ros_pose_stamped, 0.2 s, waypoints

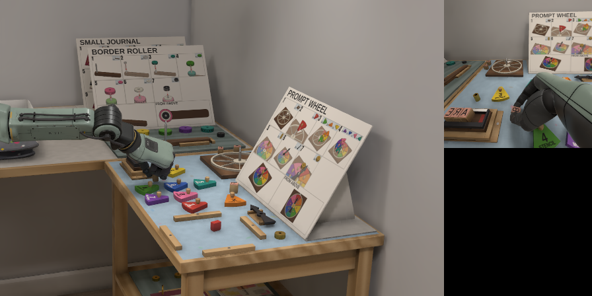R 584 75 33, 9 57 -82, 99 -16 0, 2, tips 19 40 148, 22 69 150, 9 54 76, -13 51 67. Base. Camera 226 -1812 690, 27 92 -29, 96 -27 4
pose: {position: {x: 0.5842, y: 0.0752, z: 0.0333}, orientation: {x: -0.724, y: -0.620, z: -0.231, w: 0.196}}
gripper: {position: 0.0024}
thumb: {thumb_x: 0.0193, thumb_y: 0.0405, thumb_z: 0.1484}
index: {index_x: 0.0215, index_y: 0.0695, index_z: 0.1500}
middle: {middle_x: 0.0086, middle_y: 0.0544, middle_z: 0.0756}
ring: {ring_x: -0.0134, ring_y: 0.0514, ring_z: 0.0674}
base: {forward: 0.0000, left: 0.0000, turn_left: 0.000}

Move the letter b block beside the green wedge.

pose: {position: {x: 0.5841, y: 0.0752, z: 0.0274}, orientation: {x: -0.725, y: -0.618, z: -0.231, w: 0.195}}
gripper: {position: 0.0000}
thumb: {thumb_x: 0.0214, thumb_y: 0.0586, thumb_z: 0.1429}
index: {index_x: 0.0246, index_y: 0.0514, index_z: 0.1433}
middle: {middle_x: 0.0085, middle_y: 0.0535, middle_z: 0.0761}
ring: {ring_x: -0.0134, ring_y: 0.0505, ring_z: 0.0680}
base: {forward: -0.0002, left: 0.0000, turn_left: 0.000}
